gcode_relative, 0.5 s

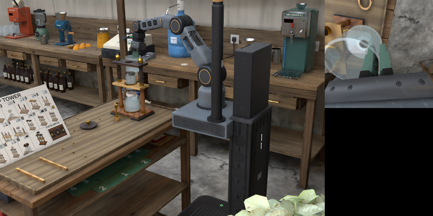R 635 -85 313, 19 6 -98, 30 -95 0, 7. Base. Camera -890 1695 833, 56 -75 -34, -81 -59 -4

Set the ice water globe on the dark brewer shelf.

G91 G1 X-57.2 Y22.1 Z105.3 A0.0 B0.1 C3.1 S4.7
